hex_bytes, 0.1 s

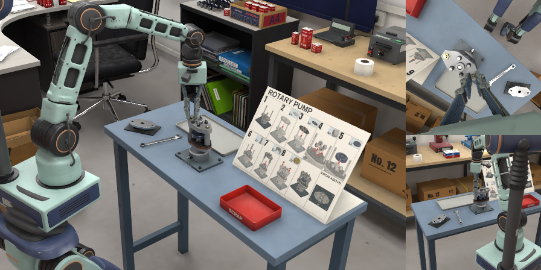R -25 812 1599, 0 100 0, -100 0 -4, 12. Base. Camera 981, 1 49 87, 100 -2 0

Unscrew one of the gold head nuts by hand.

7FD8087FF8067F652CF3D800800800
